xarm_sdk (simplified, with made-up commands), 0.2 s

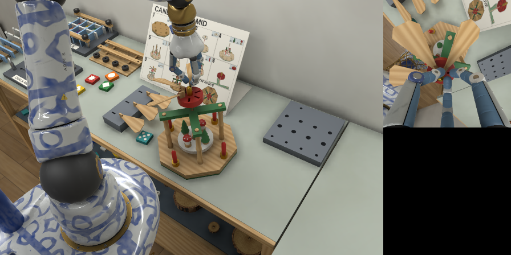R 498 57 270, -2 -5 -100, 50 -86 4, 10, tips 0 -13 146, 10 8 146, -10 7 145. Base. Camera -89 -444 879, 52 46 -72, 60 -80 -8
arm.set_servo_cartesian([497.9, 56.6, 269.6, 177.9, 2.5, 30.2])
arm.set_gripper_position(58)
arm.move_thumb(0.0, -13.4, 146.1)
arm.move_index(10.0, 8.4, 145.7)
arm.move_middle(-9.9, 6.9, 145.3)
base.move(0.0, 0.0, 0.0)

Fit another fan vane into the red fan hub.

arm.set_servo_cartesian([498.0, 56.7, 273.3, 177.9, 2.6, 30.1])
arm.set_gripper_position(72)
arm.move_thumb(0.0, -14.4, 146.1)
arm.move_index(11.6, 7.4, 146.5)
arm.move_middle(-11.7, 6.9, 146.1)
base.move(0.2, 0.0, 0.0)
